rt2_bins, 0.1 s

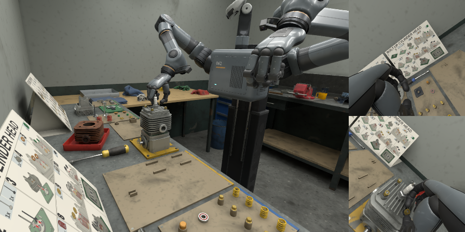R 510 -75 179, 0 -1 -100, 100 1 0, 7, tips 17 30 107, 25 62 109, 6 43 75, -13 40 66. L 539 375 317, 0 0 -100, -100 0 0, 6, tips 17 -30 108, 25 -62 109, 6 -44 75, -13 -40 66. Base. Camera 977 584 379, -62 -73 -29, -77 64 4

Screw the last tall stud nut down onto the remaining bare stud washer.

0 128 128 128 128 128 128 237 128 128 128 128 128 128 128 128 128 128 128 128 128 128 128 128 128 128 239 128 128 128 128 128 128 128 128 128 128 128 128 128 128 128
